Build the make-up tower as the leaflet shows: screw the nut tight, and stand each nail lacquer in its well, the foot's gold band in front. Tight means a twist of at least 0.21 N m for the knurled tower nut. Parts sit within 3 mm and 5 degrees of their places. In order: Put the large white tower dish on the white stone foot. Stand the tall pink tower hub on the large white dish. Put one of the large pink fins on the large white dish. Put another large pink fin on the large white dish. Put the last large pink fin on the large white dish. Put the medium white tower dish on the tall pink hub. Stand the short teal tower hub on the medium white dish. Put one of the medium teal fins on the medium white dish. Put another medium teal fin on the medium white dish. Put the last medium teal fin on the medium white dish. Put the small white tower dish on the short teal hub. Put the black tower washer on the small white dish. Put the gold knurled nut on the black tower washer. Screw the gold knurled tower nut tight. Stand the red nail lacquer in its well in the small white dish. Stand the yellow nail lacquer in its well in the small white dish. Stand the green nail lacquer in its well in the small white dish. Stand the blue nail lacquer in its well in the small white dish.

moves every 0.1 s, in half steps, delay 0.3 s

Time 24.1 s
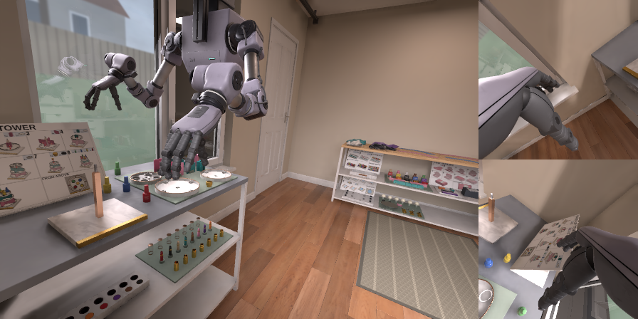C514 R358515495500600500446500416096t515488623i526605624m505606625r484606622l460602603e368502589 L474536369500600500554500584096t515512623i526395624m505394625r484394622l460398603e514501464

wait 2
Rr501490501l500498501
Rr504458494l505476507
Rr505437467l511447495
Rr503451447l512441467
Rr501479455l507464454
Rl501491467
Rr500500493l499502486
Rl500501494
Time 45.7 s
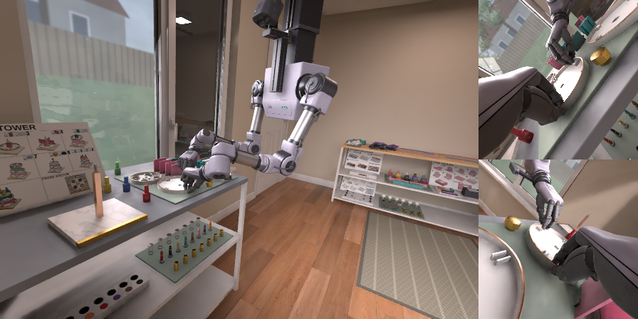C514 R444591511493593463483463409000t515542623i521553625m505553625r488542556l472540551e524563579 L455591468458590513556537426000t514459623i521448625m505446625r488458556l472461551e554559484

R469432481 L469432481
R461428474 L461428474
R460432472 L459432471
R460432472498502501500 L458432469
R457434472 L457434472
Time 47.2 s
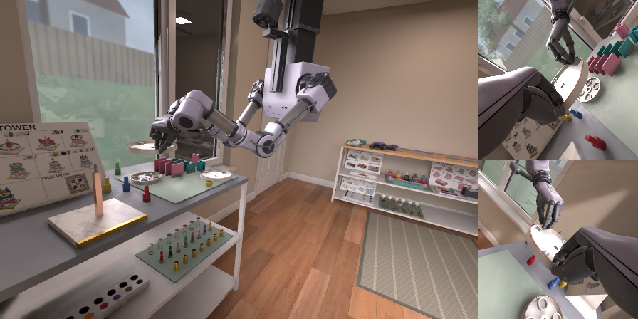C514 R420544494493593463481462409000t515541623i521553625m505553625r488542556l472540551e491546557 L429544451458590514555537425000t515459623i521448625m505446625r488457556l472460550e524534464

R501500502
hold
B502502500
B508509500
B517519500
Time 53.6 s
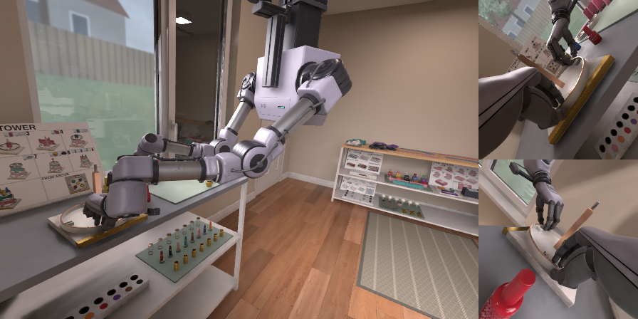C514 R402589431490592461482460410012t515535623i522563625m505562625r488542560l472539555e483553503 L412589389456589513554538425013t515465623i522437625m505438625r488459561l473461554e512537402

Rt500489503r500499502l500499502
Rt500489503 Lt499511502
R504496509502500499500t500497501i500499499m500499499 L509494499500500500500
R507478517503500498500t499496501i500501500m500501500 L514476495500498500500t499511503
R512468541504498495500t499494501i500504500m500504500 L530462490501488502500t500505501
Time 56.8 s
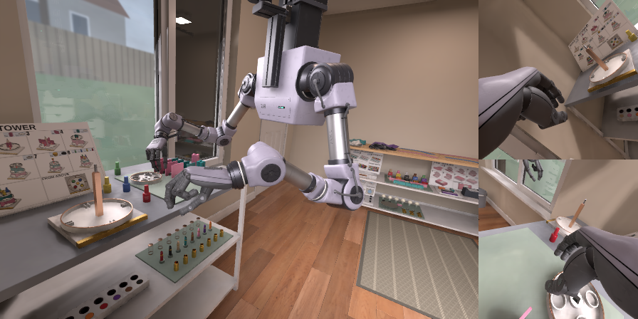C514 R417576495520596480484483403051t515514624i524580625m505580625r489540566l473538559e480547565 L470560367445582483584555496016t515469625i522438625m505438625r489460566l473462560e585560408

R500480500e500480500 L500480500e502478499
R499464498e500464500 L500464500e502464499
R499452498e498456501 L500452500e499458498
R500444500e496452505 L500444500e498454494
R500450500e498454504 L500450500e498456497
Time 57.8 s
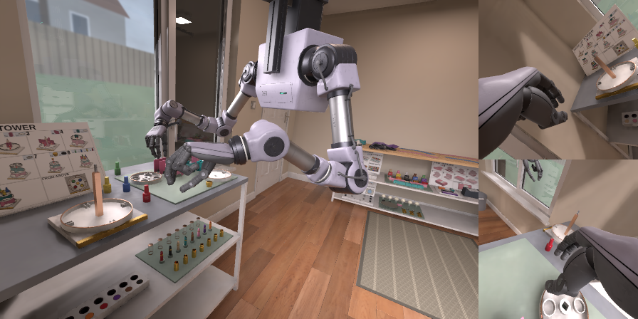C514 R417559495519596480484483403051t515514624i524580625m505580625r489540566l473538559e480531565 L470543367445582483584555496016t515469625i522438625m505438625r489460566l473462560e585545407

R501458502e500456500 L500456500e500456500
R500460500e502458499 L500460500e501456502
R500468500e504460495 L500470500e502458506
R500482500e504474495 L500484500e502472506
hold
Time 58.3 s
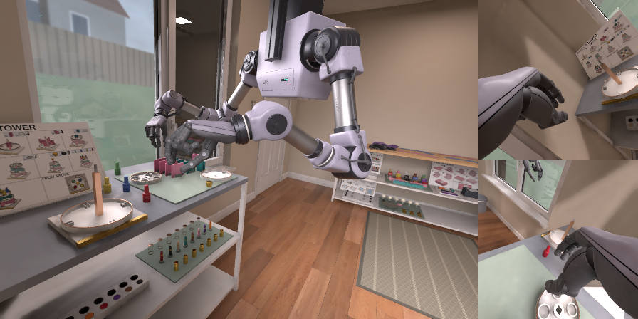C514 R417548495519596480484483403051t515514624i524580625m505580625r489540566l473538559e480520565 L470532367445582483584555496016t515469625i522438625m505438625r489460566l473462560e585534407

hold
hold
hold
R505506521500500497500 L500498500
R512514543501498494500
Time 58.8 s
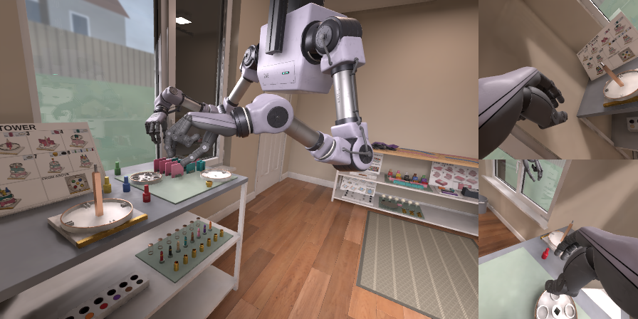C514 R417546495520596480484483403051t515514624i524580625m505580625r489540566l473538559e480517565 L470530367445582483584555496016t515469625i522438625m505438625r489460566l473462560e585530407

R517522571504498492500
R519526587504496492500
R523528600505496489500
R525530603503496488500
R524530601503498488500
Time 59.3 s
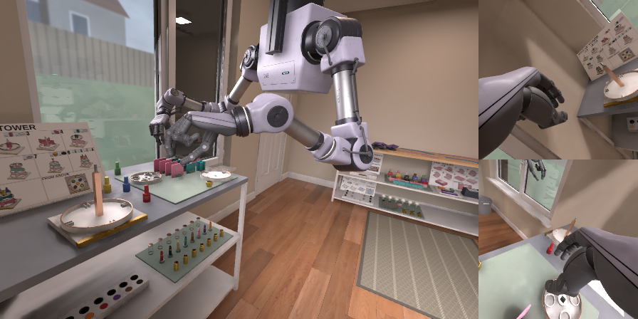C514 R420550507524595482485486402051t515514624i524580625m505580625r489540566l473538559e482509577 L470530367445582483584555496016t515469625i522438625m505438625r489460566l473462560e585530407

R524530601506498488500
R524530601506496488500
R525530598505496489500
R524530601505496489500
R524530601506496488500
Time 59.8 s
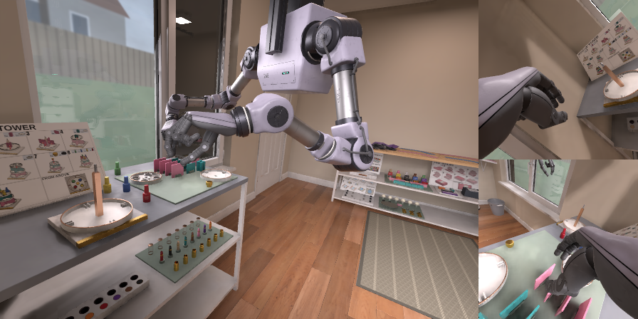C514 R427558534534593487486491401051t515514624i524580625m505580625r489540566l473538559e483494592 L470530367445582483584555496016t515469625i522438625m505438625r489460566l473462560e585530407

R524530601505496486500
R525530598503496488500
R523530597505496489500
R522528591506496491500
R517522571506496491500
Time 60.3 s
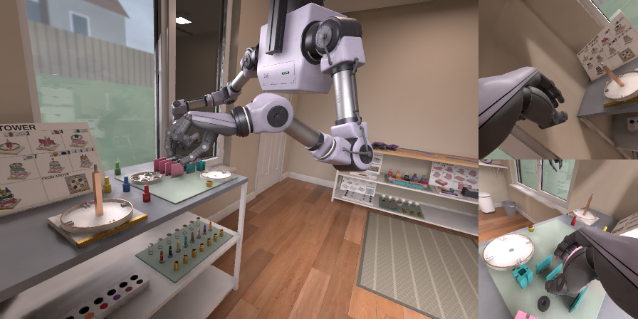C514 R434566560544589491488496401051t515514624i524580625m505580625r489540566l473538559e484488596 L470530367445582483584555496016t515469625i522438625m505438625r489460566l473462560e585530407

R513516552
R508508524502498496500
hold
hold
R499500498
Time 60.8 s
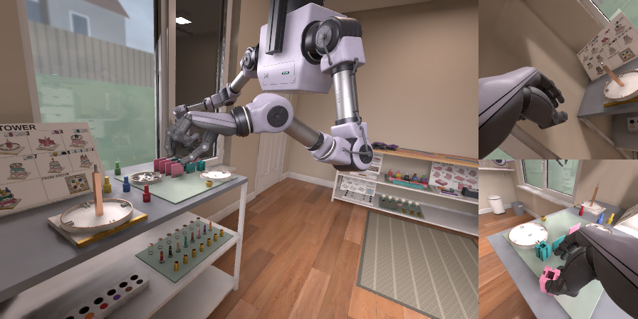C514 R438571577549587494490499400051t515514624i524580625m505580625r489540566l473538559e483491594 L470530367445582483584555496016t515469625i522438625m505438625r489460566l473462560e585530407

R500502500
R504514499
R510524497500502500500
R510532497
R507532500
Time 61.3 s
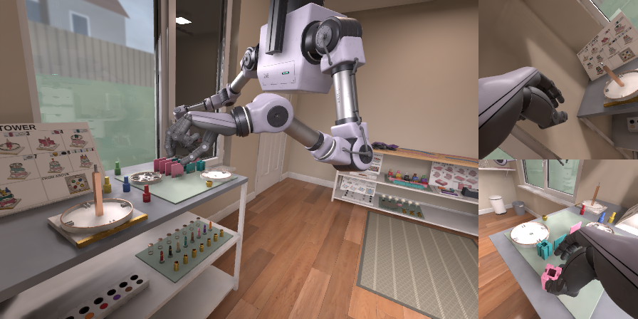C514 R438572577550587495491500400051t515514624i524580625m505580625r489540566l473538559e483492593 L470530367445582483584555496016t515469625i522438625m505438625r489460566l473462560e585530407

R502530499
R500530500
R498530501503500500500
R500526500
R500516500
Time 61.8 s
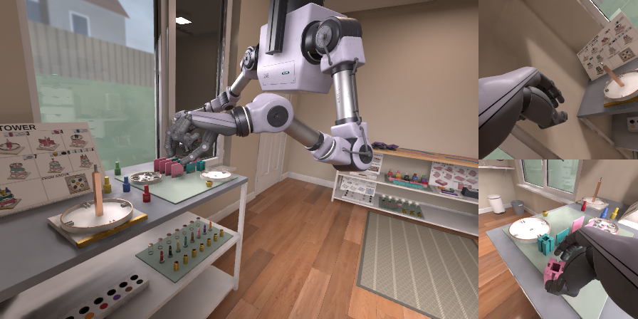C514 R440579576550587494490499401051t515514624i524580625m505580625r489540566l473538559e482498588 L470530367445582483584555496016t515469625i522438625m505438625r489460566l473462560e585530407

hold
hold
Rt500503500i500498500m500499500
Rt500506500i500495500m500495500
Rt500506500
Rt500504500i500495500m500496500
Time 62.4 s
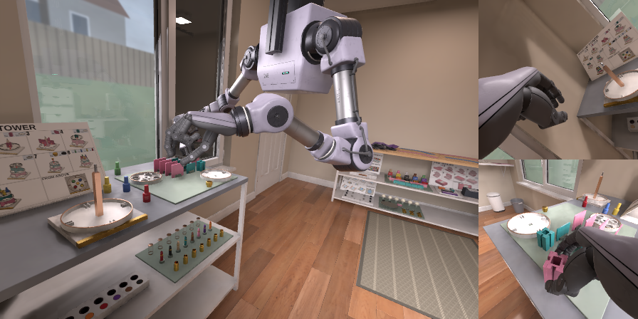C514 R440583576550587495490500401051t515514624i524580625m505580625r489540566l473538559e481501585 L470530367445582483584555496016t515469625i522438625m505438625r489460566l473462560e585530407

Rt500504500i500495500m500496500
Ri500495500m500496500
Rt500503500i500496500m500496500
Rt500504500i500495500m500496500
Rt500499500i500501500m500496500
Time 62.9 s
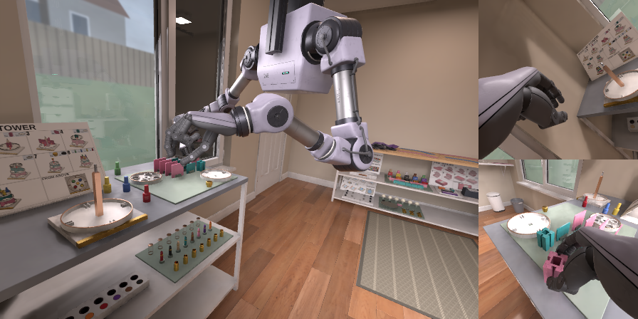C514 R440583576550587495490501401037t515521624i523572625m505573625r489540566l473538559e481501585 L470530367445582483584555496016t515469625i522438625m505438625r489460566l473462560e585530407

Rt500505499i500498499m500498499
R500496500t501517496i499492498m500494498r500500498l500500498
R500482500t503529491i499486497m500489496r500500497
R500466500t503530490i499485496m500486495r500500497l500500497
R500458503t504530490i499484496m500485495r500500497
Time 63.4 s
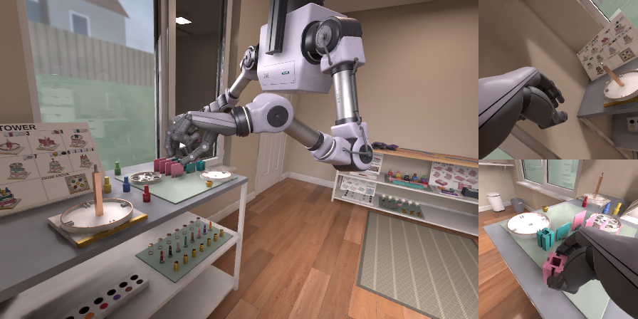C514 R440583576550587495490501401032t515523624i523570625m505570625r489540565l473538559e482501586 L470530367445582483584555496016t515469625i522438625m505438625r489460566l473462560e585530407

R500460500i499483495r500500497l500500498
R500476500r500500497l500500498
R500490500r500501497l500500498
hold
Rr500501498l500501498
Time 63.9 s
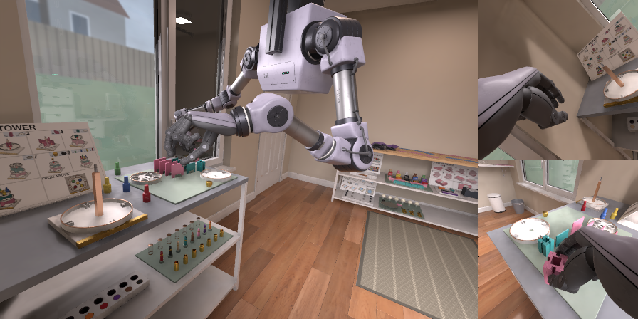C514 R440575576550587496490501400030t514524624i522569625m505569625r489540560l473538555e484494593 L470530367445582483584555496016t515469625i522438625m505438625r489460566l473462560e585530407

R499496498
R499476496r500501498l500501498
R495456486502502499500
R484450457508510497500
R472456421515518497500r500501499l500501499
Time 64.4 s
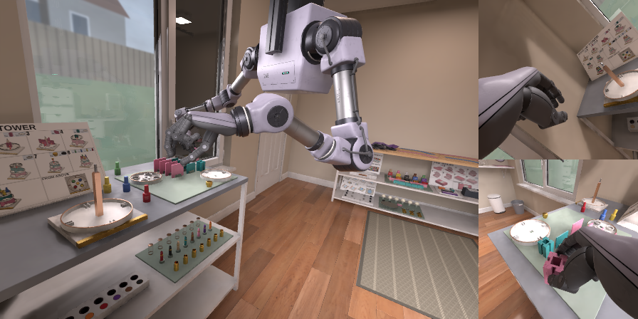C514 R440573576550587495490500401030t514524624i522569625m505569625r488542557l473539552e484492594 L470530367445582483584555496016t515469625i522438625m505438625r489460566l473462560e585530407

R466460396519524496500
R465464394518524494500
R466466399516524495500
R467468403516524498500
R472474421513518498500
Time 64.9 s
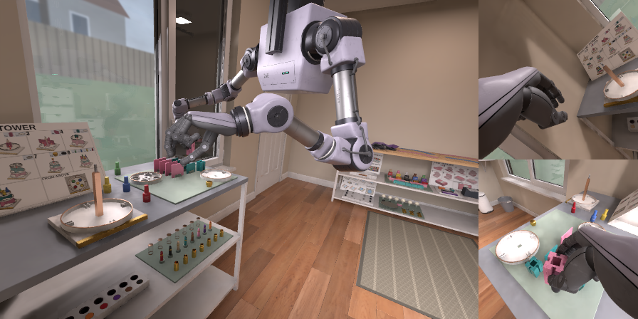C514 R433561557552585499476514404030t514524624i522569625m505569625r488543555l472540551e483485598 L470530367445582483584555496016t515469625i522438625m505438625r489460566l473462560e585530407

R479480441510514497500
R489488468
hold
hold
hold
